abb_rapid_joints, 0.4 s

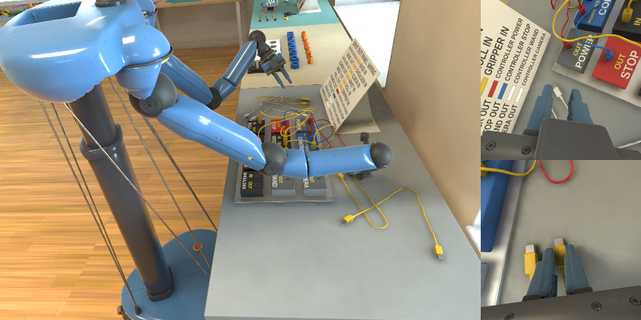R joints 12 44 47 40 -94 87, 680 -198 20, 8 64 -77, 99 -13 0, 16. L joints 20 31 100 42 -112 -99, 619 260 179, 37 -53 -76, -88 7 -47, 25. Torso joints 617. Base. Camera 108 -1008 807, 17 78 -60, 96 -27 -9
T_ROB_R: MoveAbsJ [12.1,43.6,47.2,40.0,-93.6,87.2], vmax, fine, tool0;
T_ROB_R: g_MoveTo 15.6;
T_ROB_L: MoveAbsJ [19.7,31.2,99.6,42.3,-111.7,-98.9], vmax, fine, tool0;
T_ROB_L: g_MoveTo 24.7;
Set_torso [616.9];
Set_base [0.0,0.0,0.0];

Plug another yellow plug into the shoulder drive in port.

T_ROB_R: MoveAbsJ [12.4,43.2,49.1,40.0,-94.7,88.4], vmax, fine, tool0;
T_ROB_R: g_MoveTo 0.0;
Set_base [0.0,-0.1,0.0];
